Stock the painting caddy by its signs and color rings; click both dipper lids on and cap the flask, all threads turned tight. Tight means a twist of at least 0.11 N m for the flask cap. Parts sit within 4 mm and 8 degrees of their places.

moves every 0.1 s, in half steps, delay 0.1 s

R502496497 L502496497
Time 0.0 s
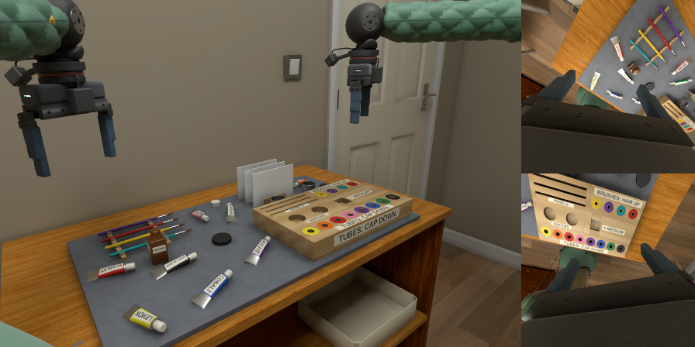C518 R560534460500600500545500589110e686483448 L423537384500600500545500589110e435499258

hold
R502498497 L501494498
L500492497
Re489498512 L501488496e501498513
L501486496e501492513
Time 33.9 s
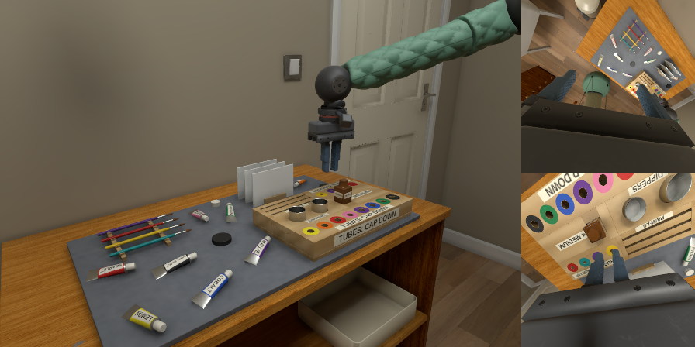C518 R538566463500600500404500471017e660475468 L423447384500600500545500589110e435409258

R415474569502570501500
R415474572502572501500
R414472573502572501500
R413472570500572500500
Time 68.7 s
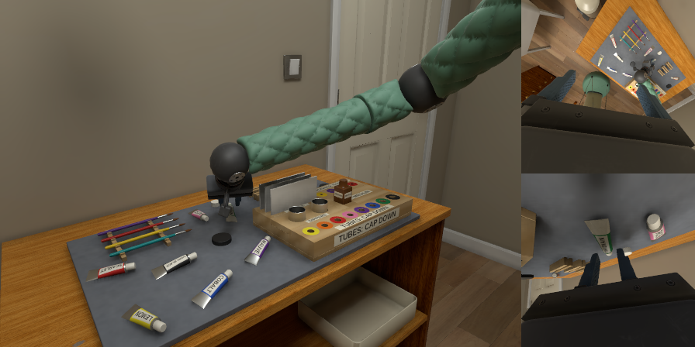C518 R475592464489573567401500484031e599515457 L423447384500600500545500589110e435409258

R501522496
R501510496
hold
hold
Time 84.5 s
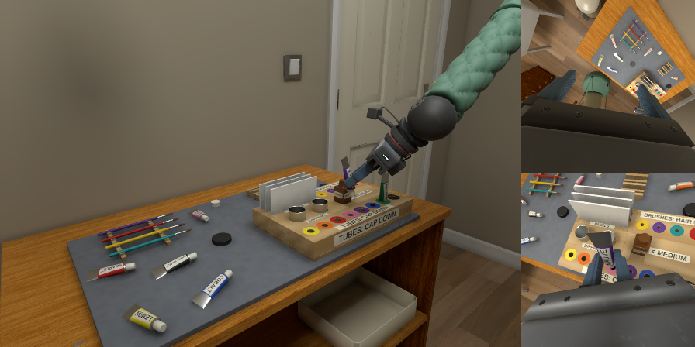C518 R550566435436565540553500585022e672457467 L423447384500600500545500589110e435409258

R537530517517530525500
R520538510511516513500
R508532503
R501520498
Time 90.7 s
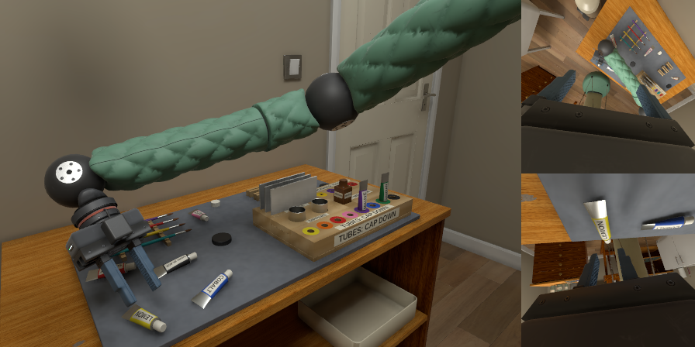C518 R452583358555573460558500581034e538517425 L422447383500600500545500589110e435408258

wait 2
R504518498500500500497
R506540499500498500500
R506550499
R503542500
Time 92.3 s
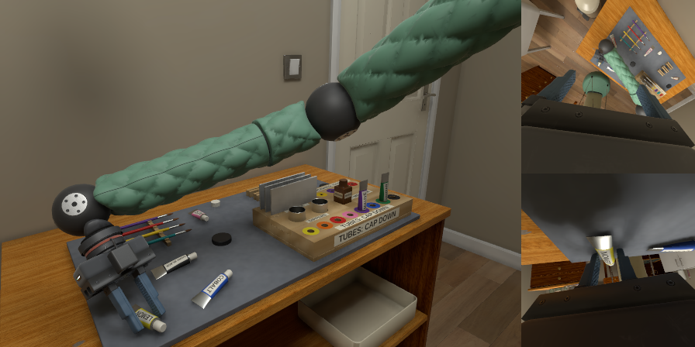C518 R453595358556573461558500582028e538522421 L422447383500600500545500589110e435408258

R503496500500500500497
hold
R503498500500500500497
hold
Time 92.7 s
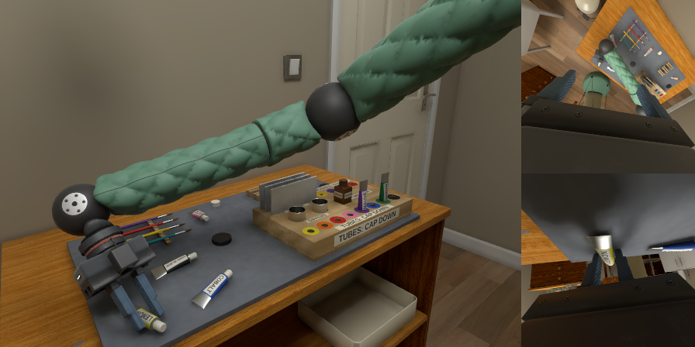C518 R453595358556573461558500582022e538522421 L423447383500600500545500589110e435408258

R501498498500500500497
hold
R501486498
R501468498
R509452504504500505500e497480518
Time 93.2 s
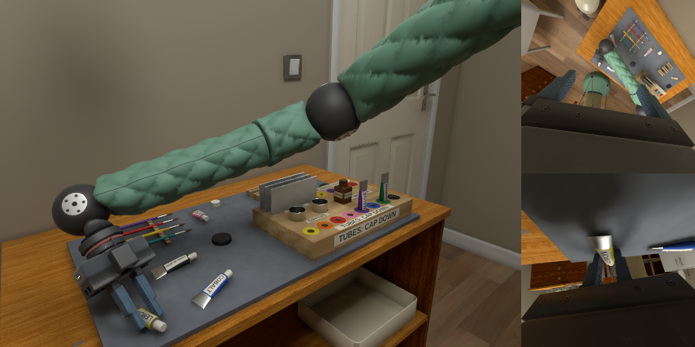C518 R453594358556573461558500582022e538521421 L422447383500600500545500589110e435408258

R522442514507500510500
R540444530515500521500
R558454543522500531500
R573464556526502539500
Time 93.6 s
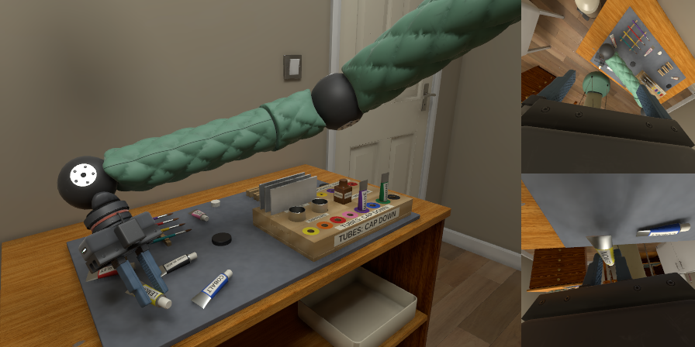C518 R458584362547582467558500582022e549515436 L422447383500600500545500589110e435408258

R578472560529502541500
R581478565532502544500
R579482561532500544500e601462572
R580482564532500544500
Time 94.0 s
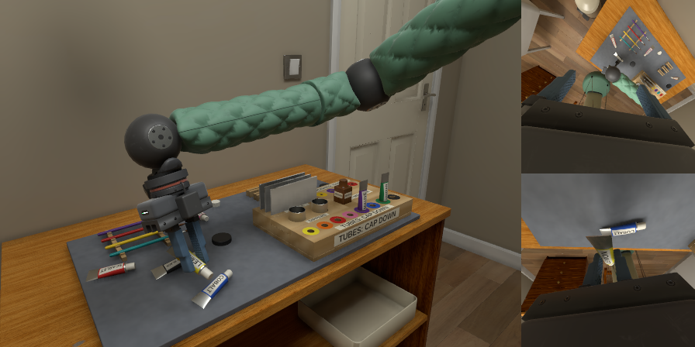C518 R474578375519597486559500581022e571508454 L423447384500600500545500589110e435408258

R580480564532500544500
R580480564532502544500
R583478563532502544500
R581476562534500545500
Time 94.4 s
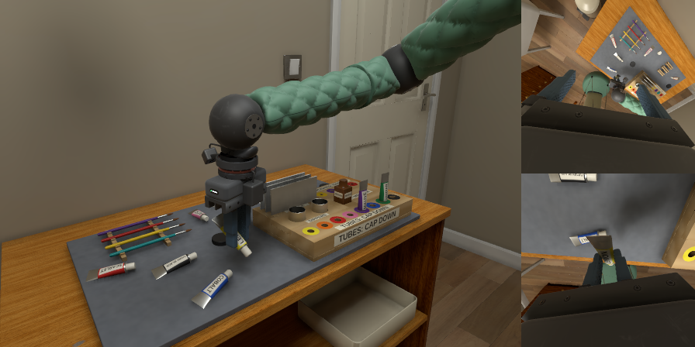C518 R491575389487599509559500581022e597501465 L423447384500600500545500589110e435409258

R579474561534500545500e617468526
R581476562534502545500e621466522
R578476562534502545500e619470513
R578484560532500544500e612472506
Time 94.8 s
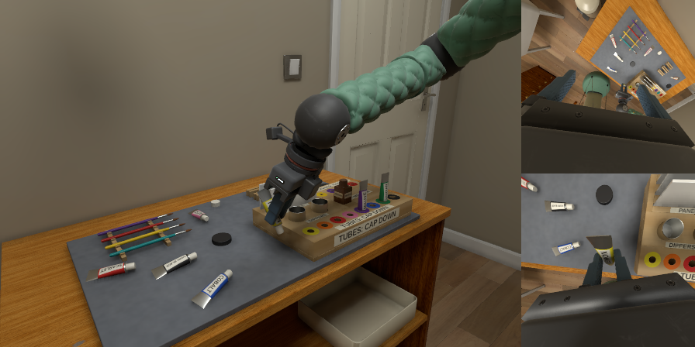C518 R507570402458585531560500580022e623494469 L423447384500600500545500589110e435409258

R574492554530500540500e603474501
R556506541525500531500e571488495
R538524526516500522500e539502491
R521534513511500513500e515512493
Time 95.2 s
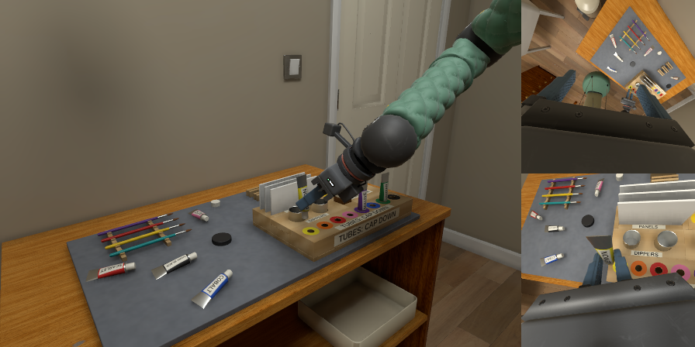C518 R521570413438564546560500580022e640490469 L423447384500600500545500589110e435409258

R506530505e498514496
R501520498
R501506498
hold
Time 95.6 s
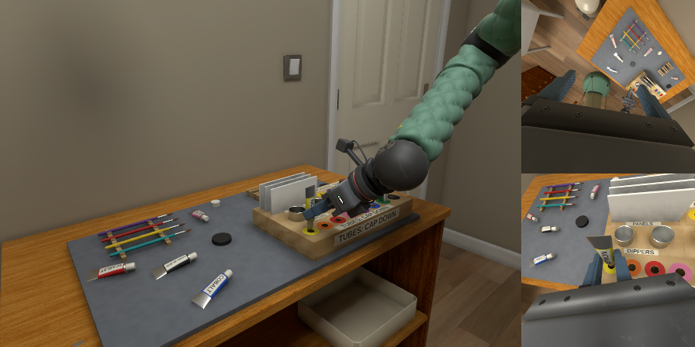C518 R522576414436561547560500580022e640493468 L422447384500600500545500589110e435409258

hold
hold
hold
hold
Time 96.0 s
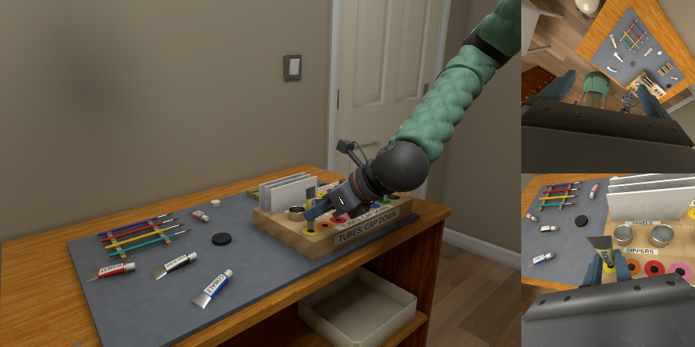C518 R523576414436561547560500580022e640492468 L423447384500600500545500589110e435409258

R498498496
hold
hold
hold
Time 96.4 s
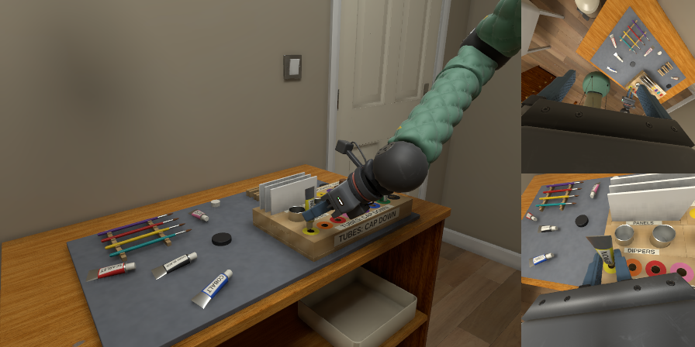C518 R522576414436561547560500580022e640493468 L423447384500600500545500589110e435409258

R504500495
R505502494499500502500
R504506495
R502508497
R501512496
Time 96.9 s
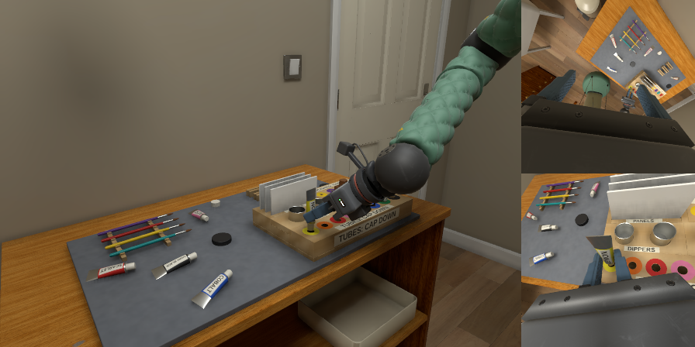C518 R523578413436561547560501580022e640493468 L423447384500600500545500589110e435409258

R501516496
R501516498
R501514498
hold
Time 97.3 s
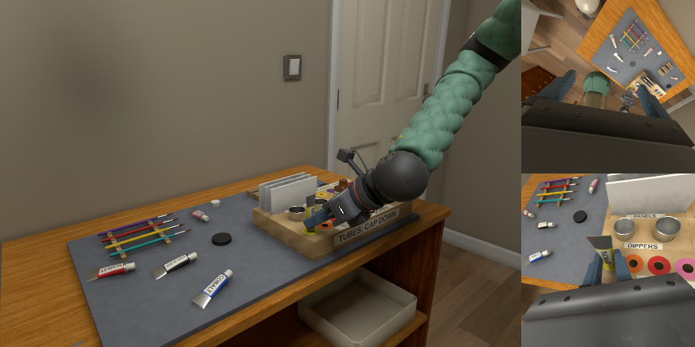C518 R523581414436561547560501580022e640495467 L423447384500600500545500589110e435409258

R501500496
hold
hold
R501498498500500500513
hold
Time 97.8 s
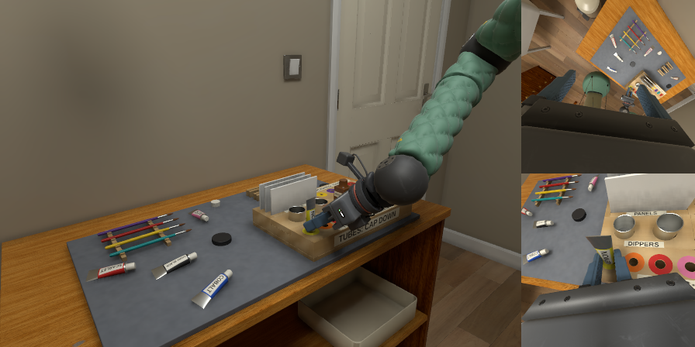C518 R523582413436561547560501580022e640496467 L423447384500600500545500589110e435409258

hold
hold
hold
hold
R513484489
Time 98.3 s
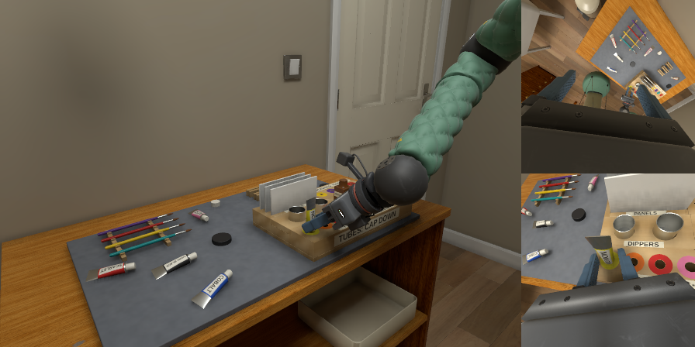C518 R523582413436561547560501580035e640496467 L423447384500600500545500589110e435409258

R525472479
R534456470
R534442468498498499500e508474506
R513424475498494493500
